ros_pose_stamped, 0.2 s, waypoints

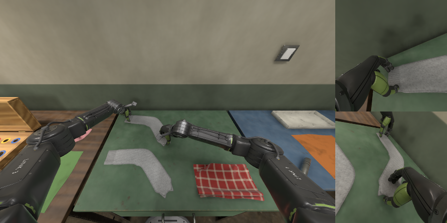R 509 16 837, -3 9 -100, 89 45 1, 48, tips 15 15 124, 24 78 126, 7 78 125, -10 40 66, -21 39 59. L 700 285 841, 4 -8 -100, -97 -24 -2, 48, tips 15 -15 124, 24 -78 125, 6 -78 125, -10 -40 66, -21 -39 59. Base. Head 0 41. Camera 109 1 1413, 75 0 -66, 0 -100 0
right_pose: {position: {x: 0.5093, y: 0.0159, z: 0.8370}, orientation: {x: -0.524, y: -0.850, z: -0.030, w: 0.037}}
right_gripper: {position: 0.0476}
right_thumb: {thumb_x: 0.0151, thumb_y: 0.0153, thumb_z: 0.1244}
right_index: {index_x: 0.0242, index_y: 0.0778, index_z: 0.1257}
right_middle: {middle_x: 0.0065, middle_y: 0.0779, middle_z: 0.1248}
right_ring: {ring_x: -0.0095, ring_y: 0.0401, ring_z: 0.0656}
right_little: {little_x: -0.0213, little_y: 0.0391, little_z: 0.0593}
left_pose: {position: {x: 0.7002, y: 0.2846, z: 0.8406}, orientation: {x: 0.785, y: -0.618, z: 0.041, w: 0.020}}
left_gripper: {position: 0.0485}
left_thumb: {thumb_x: 0.0150, thumb_y: -0.0148, thumb_z: 0.1240}
left_index: {index_x: 0.0240, index_y: -0.0784, index_z: 0.1253}
left_middle: {middle_x: 0.0063, middle_y: -0.0783, middle_z: 0.1255}
left_ring: {ring_x: -0.0100, ring_y: -0.0398, ring_z: 0.0657}
left_little: {little_x: -0.0214, little_y: -0.0393, little_z: 0.0594}
base: {forward: 0.0000, left: 0.0000, turn_left: 0.000}
head: {pan: 0.000, tilt: 0.715}

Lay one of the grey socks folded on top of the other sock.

right_pose: {position: {x: 0.5093, y: 0.0156, z: 0.8349}, orientation: {x: -0.524, y: -0.850, z: -0.030, w: 0.037}}
right_gripper: {position: 0.0482}
right_thumb: {thumb_x: 0.0151, thumb_y: 0.0153, thumb_z: 0.1245}
right_index: {index_x: 0.0242, index_y: 0.0778, index_z: 0.1255}
right_middle: {middle_x: 0.0067, middle_y: 0.0781, middle_z: 0.1255}
right_ring: {ring_x: -0.0095, ring_y: 0.0404, ring_z: 0.0655}
right_little: {little_x: -0.0214, little_y: 0.0392, little_z: 0.0590}
left_pose: {position: {x: 0.7007, y: 0.2845, z: 0.8389}, orientation: {x: 0.785, y: -0.618, z: 0.041, w: 0.020}}
left_gripper: {position: 0.0484}
left_thumb: {thumb_x: 0.0152, thumb_y: -0.0154, thumb_z: 0.1242}
left_middle: {middle_x: 0.0062, middle_y: -0.0779, middle_z: 0.1255}
left_ring: {ring_x: -0.0100, ring_y: -0.0400, ring_z: 0.0653}
left_little: {little_x: -0.0209, little_y: -0.0396, little_z: 0.0593}
